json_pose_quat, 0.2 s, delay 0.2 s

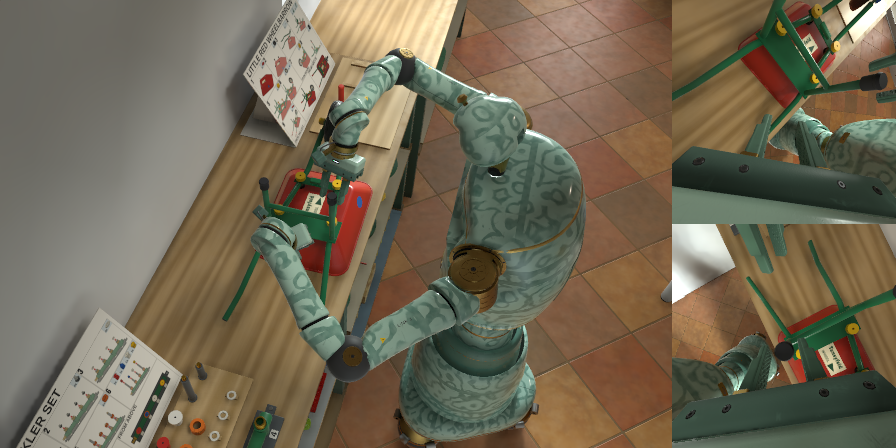R 448 62 1119, 8 36 -93, 97 -23 0, 38. L 493 205 1078, -3 -52 -85, -77 -53 35, 34. Base. Camera 140 1039 2391, 17 -57 -80, -96 -29 0
{"right": {"position": [0.448, 0.062, 1.119], "rotation": [0.117, -0.771, -0.608, -0.147], "gripper": 0.038}, "left": {"position": [0.493, 0.205, 1.078], "rotation": [0.250, 0.868, -0.416, 0.104], "gripper": 0.034}, "base": [0.000, 0.000, 0.000]}

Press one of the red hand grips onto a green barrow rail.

{"right": {"position": [0.442, 0.037, 1.153], "rotation": [0.114, -0.781, -0.596, -0.145]}, "left": {"position": [0.519, 0.107, 1.117], "rotation": [0.341, 0.939, -0.039, -0.006]}}
